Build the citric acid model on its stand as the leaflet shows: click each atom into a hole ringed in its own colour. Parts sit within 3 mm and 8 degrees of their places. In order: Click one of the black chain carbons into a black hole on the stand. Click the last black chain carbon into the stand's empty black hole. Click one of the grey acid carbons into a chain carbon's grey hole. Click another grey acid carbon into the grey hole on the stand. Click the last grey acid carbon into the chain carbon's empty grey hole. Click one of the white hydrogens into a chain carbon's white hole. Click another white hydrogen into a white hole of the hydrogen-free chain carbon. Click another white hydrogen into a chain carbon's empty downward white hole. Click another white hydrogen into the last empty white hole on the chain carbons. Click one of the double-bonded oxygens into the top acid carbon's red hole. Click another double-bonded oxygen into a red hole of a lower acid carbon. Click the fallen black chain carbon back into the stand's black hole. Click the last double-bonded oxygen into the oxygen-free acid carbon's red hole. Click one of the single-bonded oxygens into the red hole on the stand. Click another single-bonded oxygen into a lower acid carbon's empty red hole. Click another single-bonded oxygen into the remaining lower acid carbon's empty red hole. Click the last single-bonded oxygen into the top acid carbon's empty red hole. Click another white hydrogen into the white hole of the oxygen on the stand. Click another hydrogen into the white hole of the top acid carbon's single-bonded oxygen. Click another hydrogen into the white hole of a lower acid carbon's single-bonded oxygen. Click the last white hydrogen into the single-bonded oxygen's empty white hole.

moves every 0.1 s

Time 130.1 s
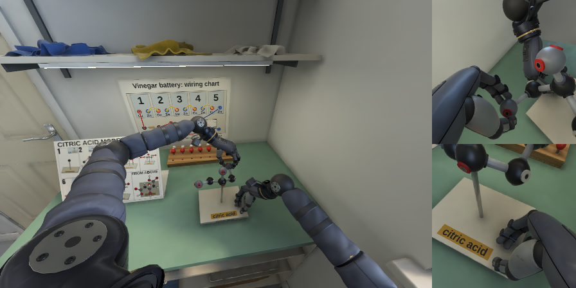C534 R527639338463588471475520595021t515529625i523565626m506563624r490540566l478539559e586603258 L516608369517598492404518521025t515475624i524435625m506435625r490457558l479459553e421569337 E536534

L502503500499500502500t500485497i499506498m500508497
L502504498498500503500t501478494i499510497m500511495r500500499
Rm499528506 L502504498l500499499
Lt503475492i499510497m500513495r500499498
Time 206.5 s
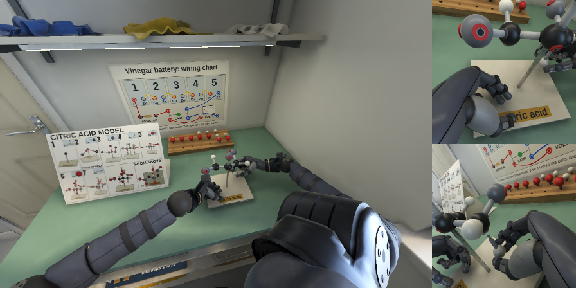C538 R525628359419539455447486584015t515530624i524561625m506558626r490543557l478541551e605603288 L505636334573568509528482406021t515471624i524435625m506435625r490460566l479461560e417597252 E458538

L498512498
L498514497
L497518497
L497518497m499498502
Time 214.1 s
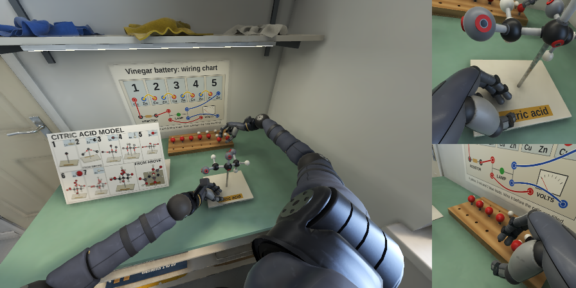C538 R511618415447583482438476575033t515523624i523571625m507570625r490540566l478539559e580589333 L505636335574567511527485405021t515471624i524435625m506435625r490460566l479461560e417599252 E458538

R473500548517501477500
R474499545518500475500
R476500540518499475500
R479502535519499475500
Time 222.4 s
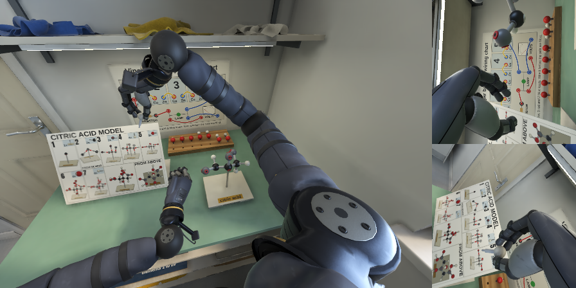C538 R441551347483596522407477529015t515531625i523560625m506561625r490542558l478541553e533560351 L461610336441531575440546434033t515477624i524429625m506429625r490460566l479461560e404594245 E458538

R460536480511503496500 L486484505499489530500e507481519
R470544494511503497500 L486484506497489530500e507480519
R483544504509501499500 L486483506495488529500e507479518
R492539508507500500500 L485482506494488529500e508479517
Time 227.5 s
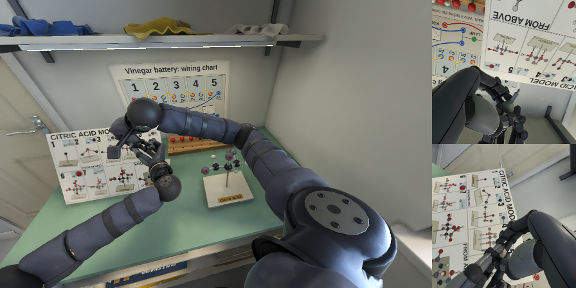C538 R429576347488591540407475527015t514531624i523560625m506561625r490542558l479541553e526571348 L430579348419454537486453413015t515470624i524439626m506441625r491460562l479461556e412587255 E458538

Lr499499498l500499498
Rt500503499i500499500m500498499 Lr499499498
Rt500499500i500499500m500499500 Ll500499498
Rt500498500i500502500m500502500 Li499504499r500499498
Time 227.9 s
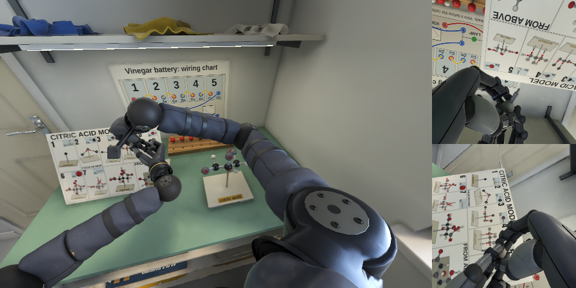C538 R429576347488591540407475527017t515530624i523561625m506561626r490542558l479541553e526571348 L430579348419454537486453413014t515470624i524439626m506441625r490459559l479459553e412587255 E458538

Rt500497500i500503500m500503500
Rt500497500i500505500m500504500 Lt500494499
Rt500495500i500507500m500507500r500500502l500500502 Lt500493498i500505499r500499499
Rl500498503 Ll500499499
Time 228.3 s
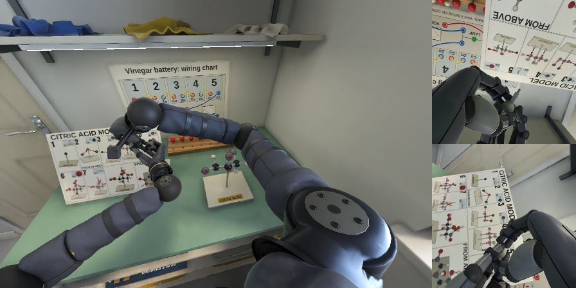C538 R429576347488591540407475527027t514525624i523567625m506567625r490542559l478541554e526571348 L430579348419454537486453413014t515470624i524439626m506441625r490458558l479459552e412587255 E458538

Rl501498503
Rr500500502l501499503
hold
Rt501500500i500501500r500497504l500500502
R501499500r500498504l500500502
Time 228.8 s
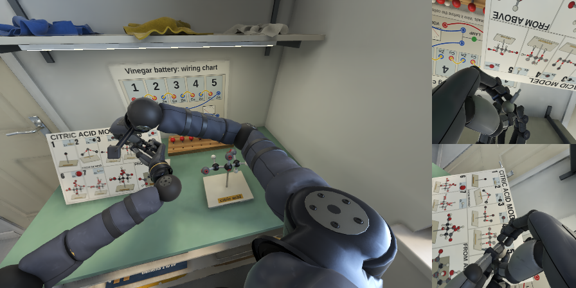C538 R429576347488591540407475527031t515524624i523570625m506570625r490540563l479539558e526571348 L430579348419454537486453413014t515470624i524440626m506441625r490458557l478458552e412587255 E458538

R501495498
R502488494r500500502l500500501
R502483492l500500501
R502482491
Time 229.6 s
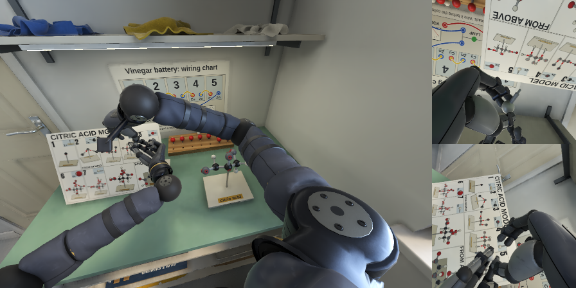C538 R430568344488591540407475527031t515524624i523570625m506570625r490540566l478539560e524567349 L430579348419454537486453413014t515470624i524440626m506441625r490458557l478458552e412587255 E458538

R509497499499498498500t500504500i500495500m500495500 L503503499497505503500
R520494499497497496500 L507506497494511507500
R532495501495496495500t500504500i500495500m500495500e528494505 L510508497493516511500
R542500504493495493500t500504500i500495500m500495500 L511510498491519514500
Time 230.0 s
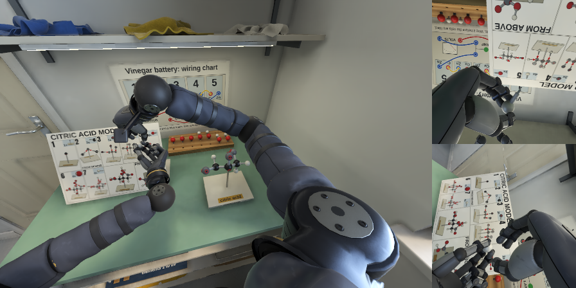C538 R441567344491593535404482523022t515528624i523565625m506564625r490540566l478539560e530565350 L434581348434449555478444420014t515470624i524440626m506441625r490458557l478458552e406586251 E458538

R552504506492494492500i500495500m500495500 L512511499491522517500t502493498
R557507507491494491500t500504500i500495500m500495500 L513513500491524518500t502492498i498505498r500499499e474478484
R559508507491494491500t500504500i500495500m500495500 L513514500493524520500
R559508506492495491500t500504500i500496500 L513514500495524521500l500500499
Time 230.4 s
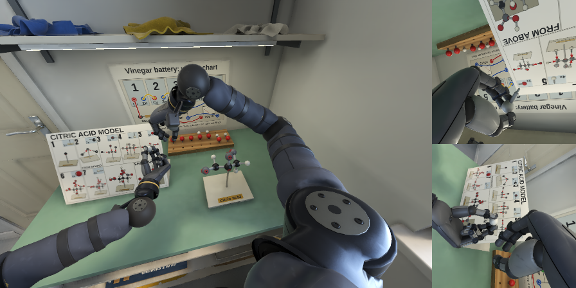C538 R465570346501597523401497516011t515533624i523558626m506558626r490540566l478539560e552565349 L441587349473443578471428437014t516470624i523440626m506442625r490457556l478458552e395578244 E458538

R559509505492495491500t500504500 L514514501497523521500
R559509505491495491500t500504500 L514514501498522522500
R558510504491496491500t500503499i500498499m500497499r500500499l501500499 L515516501500521524500
R555510503492496491500t499502500i500499500m500499500r500501500l501500500 L516517501503520525500
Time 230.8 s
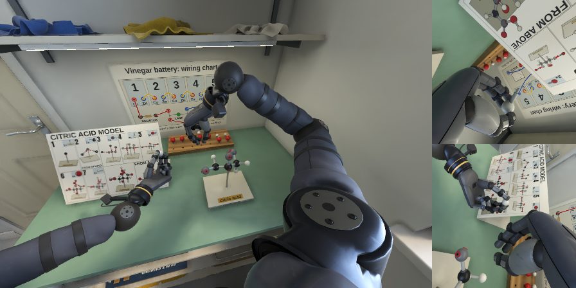C538 R491574348512599511401511509004t516537624i523556625m506555625r490540566l479539559e575563343 L449593349519443580479418446014t516470624i523439626m506442625r490457556l478458551e391573240 E458538

R549510502493496492500t500502499i500498499m500498499 L517518501505517526500
R542510502493497493500t500506498i500497499m500497498r500501498l500501498 L517519500507515527500e504504504
R533511501494497494500t500500501i500501500m500501500r500500501l500501500 L519518500510513527500e507505507
R525512501495498495500r500500501l500500501 L520518501512511527500t500493498e509506509
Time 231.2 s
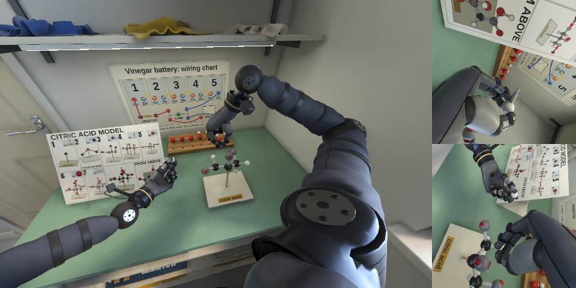C538 R508579348521598503402521502000t515539624i523555625m506554624r490540565l479540559e591558333 L459602349557450565500421439014t516470624i523439626m506442625r490457556l478458551e392575242 E458538

R515514501497499496500 L521519502514510527500e511506511
R507514501t500499500 L521518502515509527500e513502515
R502508500 L521518502516508526500
L521517502517507526500
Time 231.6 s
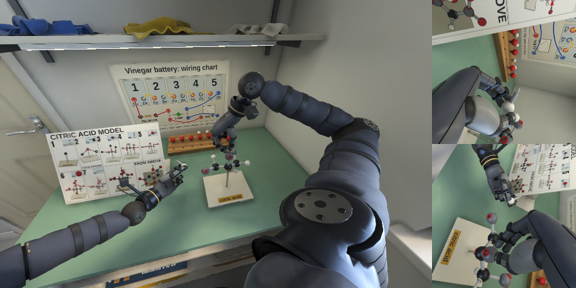C538 R511583348523597501403523501004t515538624i523556625m506556625r490541566l479539560e595556330 L469610349582465546519442421014t516470624i523440625m506442625r490457556l478458551e398576248 E458538

R500500499 L523517501517506526500
L524518502517506526500
L525518503517505526500
L525518503517504526500e518509511
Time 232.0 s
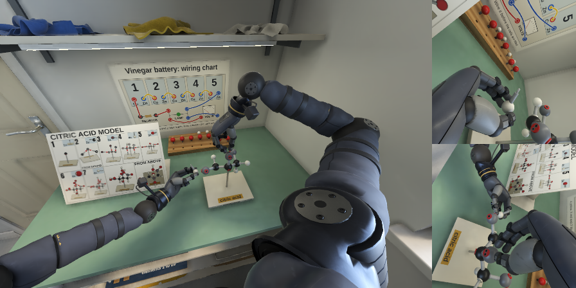C538 R511583348523597501403523502004t515538624i523556625m506556625r490541566l479539560e595556330 L480619350594490532529474408014t515470624i523440625m506442625r490457556l478458551e405580253 E458538

L527518503517503526500e517516506
L529518503517502525500e517529499
R500500500 L528517503516501523500e518538494
L527515503515500521500e520539491
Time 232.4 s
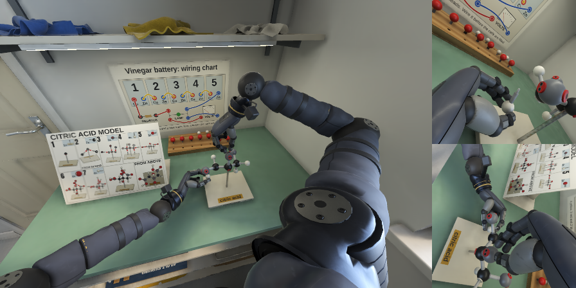C538 R511583348523597501403523502004t515538624i523556625m506556625r490541566l479539560e595556329 L492628351594517530529508405014t515470624i523440625m506442625r490457556l478458551e413591254 E458538

L524512502514499516500e522539489
L520508501512498510500e523536488
L512499501507497505500e515525489
L505491501503498502500e506513492
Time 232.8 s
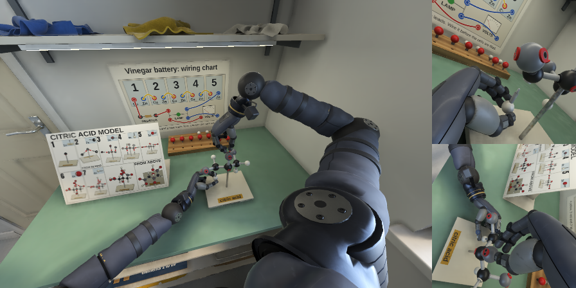C538 R511583348523597501403523502004t515538624i523556625m506556625r490541566l479539560e595556330 L499630352590525536530525408014t515470624i523440625m506442625r490457556l478458551e421605249 E458538

L501492500
hold
hold
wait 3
L499499500
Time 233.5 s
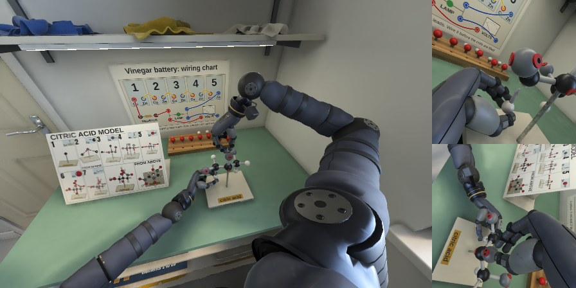C538 R511583348523597501403523502004t515538624i523556625m506556625r490541566l479539560e595556330 L500629352590525536530526408014t515470624i523440625m506442625r490457556l478458551e422606248 E458538

hold
hold
Lt499493498
hold
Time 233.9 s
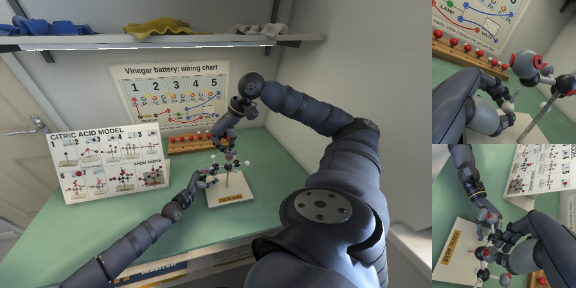C538 R511583348523597501403523502004t515538624i523556625m506556625r490541566l479539560e595556330 L499628352590525536530526408014t515470624i523440625m506442625r490457556l478458551e422606248 E458538

R500501499 L500499500501500500500
R501506500 L500498500502500502500
R502510500 L500496499502500504500
R502510500 L500497499
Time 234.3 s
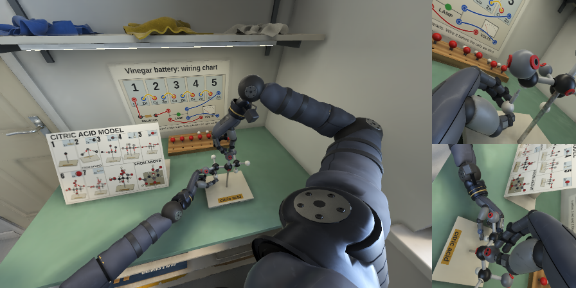C538 R512586348524597501403524501004t515538624i523556625m506556625r490541566l479539560e596555328 L499628352589527537529529409014t514470624i523440625m506442625r490457556l478458551e422607248 E458538

R502507499
L501498500501500500500
R501502500 L501497500
R501502500 L501496500t501492498
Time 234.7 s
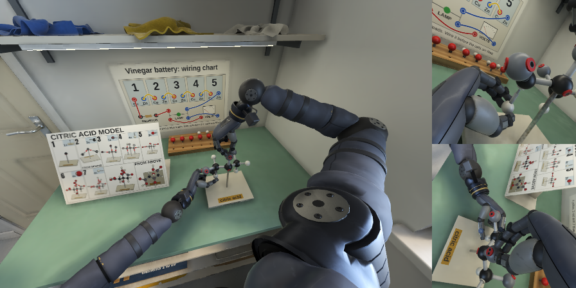C538 R512587348523597502403523502004t515538624i523556625m506556624r490541566l479539560e598554328 L500627352589527537529530409014t514470624i523440625m506442625r490457556l478458551e422607247 E458538

Rm501501501 L500495500
L500495500
L500494500t502495499i500503499m500501499l501500501
Rm500502502 Lr500501501
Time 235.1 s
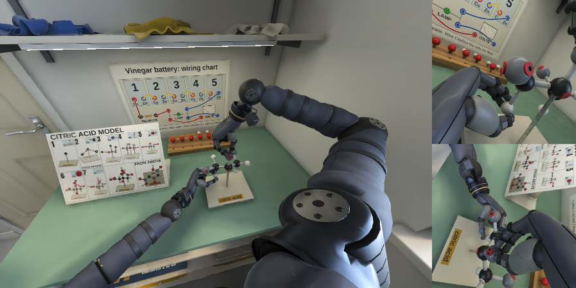C538 R512587348523597502403523502004t515537624i523556625m507555624r490541566l479539560e598554327 L500625352589527537529530409015t514470624i523441625m506440625r490457556l478458551e422608246 E458538

Li500501500m500503499l501501502
Rm500502502 Li500501500r500501501
Lt500498500i500502500m500502500
Lt499500502i500503501m500503501r500502509l500502507
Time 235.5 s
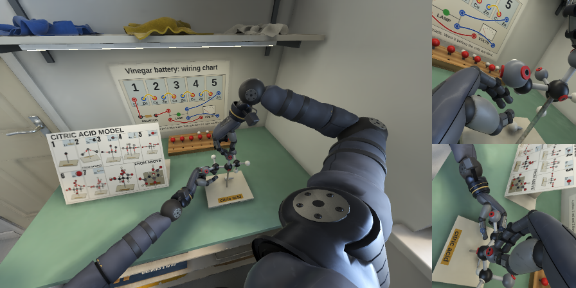C538 R512587348523597502403523502004t515537624i523556625m506555625r490541566l479539560e598554328 L500624352589527537529530409007t516465623i523443625m506443624r490458558l479459553e422608246 E458538

Rm500503502 Lt499500502m500503501
L501500501t499498501i500504500m500504500
L501501501t500494500i500505500m500504500
Lt500494500
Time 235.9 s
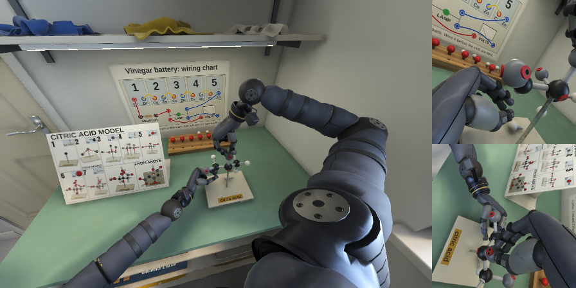C538 R512587348523597502403523502004t515537624i523556625m506556625r490541566l479539560e598554328 L500625352589527537529530409001t515463625i523447626m506448625r490460566l478461559e422608247 E458538

Lt500494500
Lt500497499i500503499m500502499
R500500500500500500500m501503502 Lt501493497i499504498m500504498r500500498l500500499
Lt501492497i499504498r500500497l501500497
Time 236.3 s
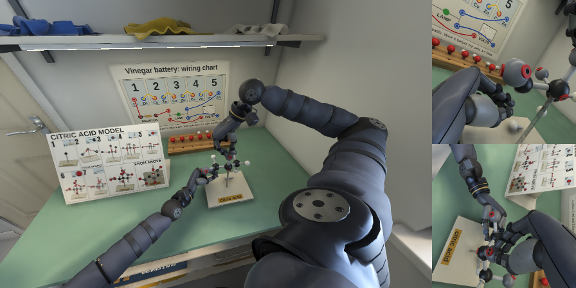C538 R512587348523597502403523502004t515537624i523556625m506556625r490541566l479539560e597554328 L500625352589527537529530409000t515459625i524450626m506449625r490460566l478461559e422608247 E458538

Lt501491497i499504498m500504498
Rm500501500 Lr500500497l501499497
Lr500500497l501499497
R500499500m499500499 Lt500497499i499502499m500502499r500500497
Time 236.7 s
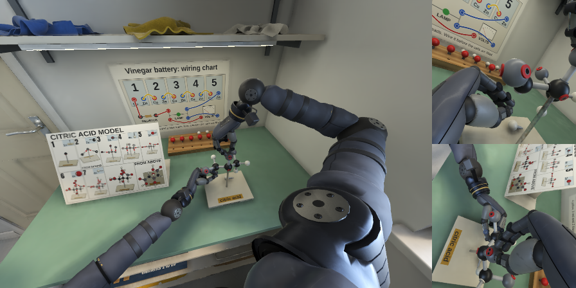C538 R512587348523597502403523502005t515537624i523556625m507559627r490541566l479539560e597554328 L500625352589527537529530409000t515458624i524450625m506450625r490460562l479460555e422608247 E458538

R500498500m499499499 Lr500499498l500499498
R500497500m500498499 Ll499499499
Ll499500500
Ll500500501
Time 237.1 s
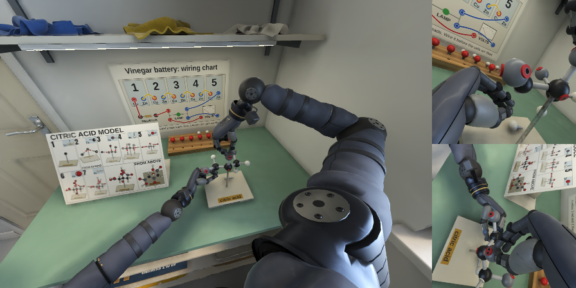C538 R512586348523597502403523502004t515537624i523556625m507557626r490541566l479539560e597555328 L500625352589527537529530409000t515458624i523450625m507450625r490459560l478460554e422608247 E458538

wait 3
Li500502500m499501500
Lt500502500i500496501m500496501r499500502l500501501
Lt500513501i502486501m500485501r500501503l500500502
Lt500520500i501483500m500479500r500502504l500500503
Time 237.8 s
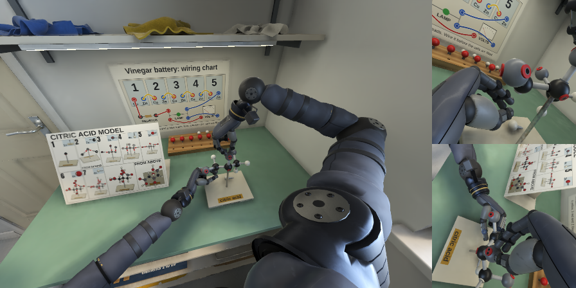C538 R512586348523597502403523502004t515537624i523556625m507557626r490541566l479539560e597555328 L500625352589527537529530409009t515465625i524442626m507441626r490460562l478460556e422608247 E458538

Lt500518500i500482499m500482499l500500503
Lm500490500r500500502
Lt500504500
Lr500499502l501501502
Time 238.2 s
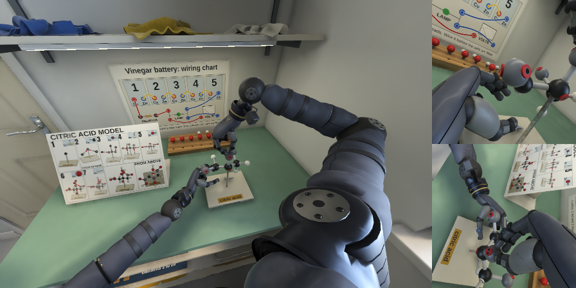C538 R512586348523597502403523502004t515537624i523556625m507557626r490541566l479539560e597555328 L500625352589527537529530409036t515479624i524428625m506427625r490460565l478460558e422608247 E458538

Ll500501501
Ll500501501
hold
L499500499
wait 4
L499499500
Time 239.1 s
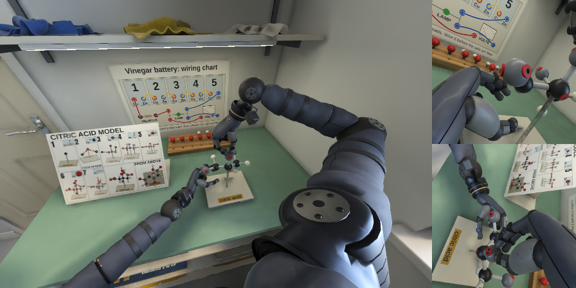C538 R512586348523597502403523502004t515537624i523556625m507557626r490541566l479539560e597555328 L499625352589527537529530409037t515479624i524427625m506427626r490460566l478461560e422608246 E458538

hold
hold
hold
L499500499
L495498497
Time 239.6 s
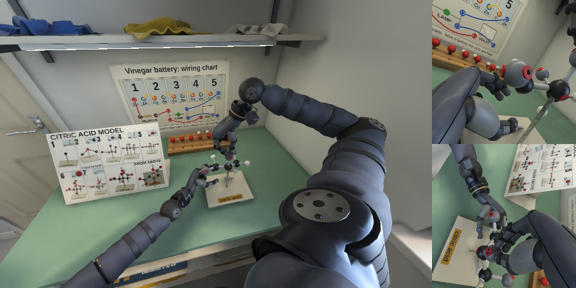C538 R512586348523597502403523502004t515537624i523556625m507557626r490541566l479539560e597555328 L499625352589527537529530409037t515479624i524427625m506427626r490460566l478461560e421608246 E458538

L490497496
L488496495
L489496495
L493498497
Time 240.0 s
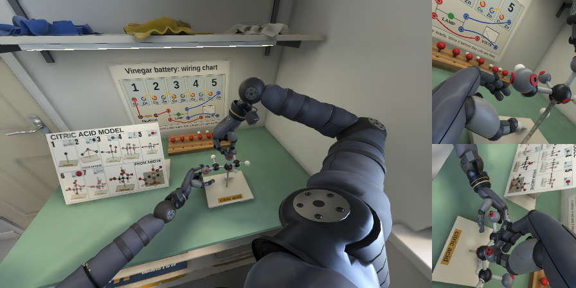C538 R512586348523597502403523502004t515537624i523556625m507557626r490541566l479539560e597555328 L494623350589527537529530409037t515479624i524427625m506427626r490460566l478461560e418607244 E458538

hold
hold
hold
R495492503499502499500
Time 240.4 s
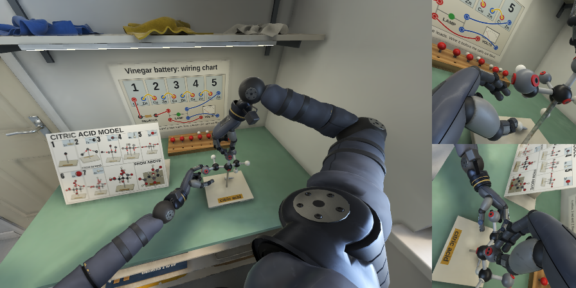C538 R512586348523597501403523502004t515537624i523556625m507557626r490541566l479539560e597555328 L494623350589527537529530409037t515479624i524427625m506427626r490460566l478461560e417607244 E458538

R490486509498504498500
R480489522497507498500 L500500500
R470497534495510499500t500495500i500505500m500504500
R461506542492512501500t500487500i500513500m500513500
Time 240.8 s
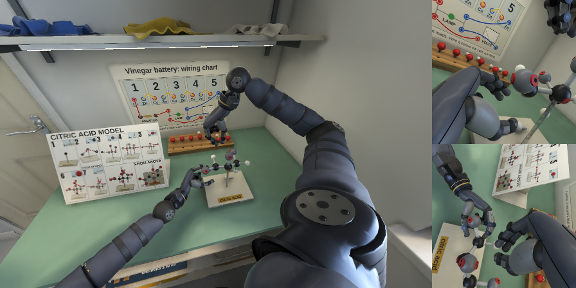C538 R502582359524597492404525512009t515535624i523559625m507559625r490541566l479539560e583563338 L494623350589527537529530409037t515479624i524427625m506427626r490460566l478461560e417607244 E458538

R457513546490513504500t500487500
R458519547487514509500
R462524546484514514500
R473532540483513519500
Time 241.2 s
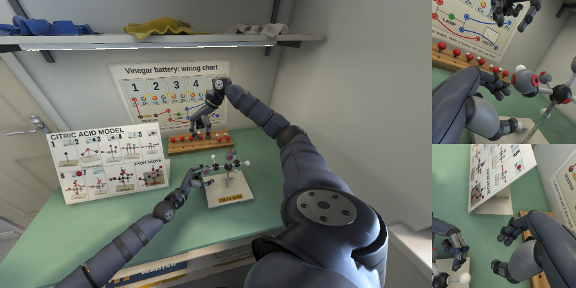C538 R484591378506594467405515527031t515524624i523569625m507570626r490541566l479539560e565571346 L494623350589527537529530409037t515479624i524427625m506427626r490460566l478461560e417607244 E458538

R483537534484513523500
R498540525485513525500e513525489
R511542516487513526500e526525483
R527541506490513524500e540521476
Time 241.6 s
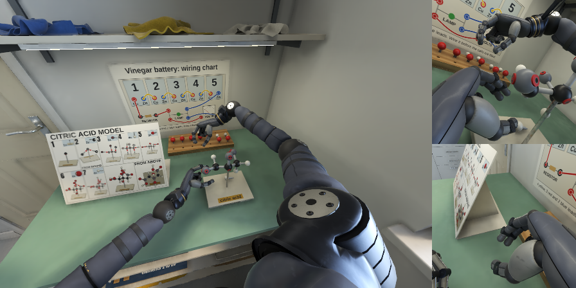C538 R483608386466579450411489543031t515524624i523569625m507570626r490541566l479539560e568582341 L494623350589527537529530409037t515479624i524427625m506427626r490460566l478461560e417607244 E458538

R538540497492512522500e545517471
R544535490494510517500
R546530484496508511500
R545526479497506507500
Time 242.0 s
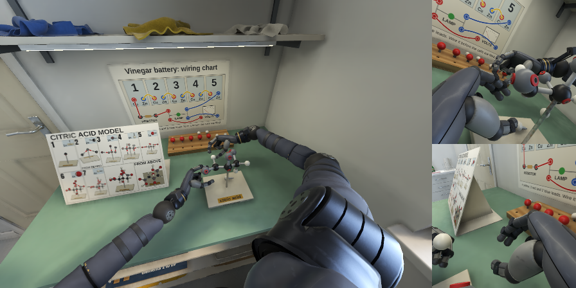C538 R501622382442565451422474557031t515524624i523569625m507570626r490541566l479539560e587587328 L494623350589527537529530409037t515479624i524427625m506427626r490460566l478461560e417607244 E458538

R543523476496504504500
R541519475496502501500
R534516474496501500500e523502473
R527513473496500500500e517514471
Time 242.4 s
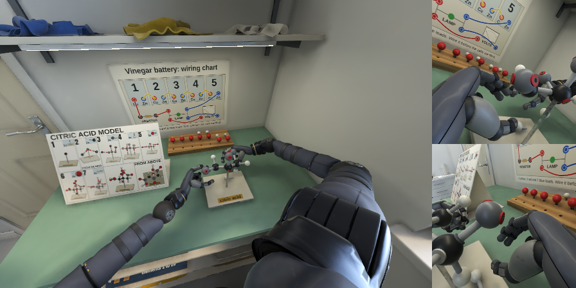C538 R517629371439561450425475561031t515524624i523569625m507570626r490541566l479539560e599585317 L494623350589527537529530409037t515479624i524427625m506427626r490460566l478461560e417607244 E458538

R519510476497500500500e512516473
R511506482498500500500e507512480
R505503490e502508490
hold
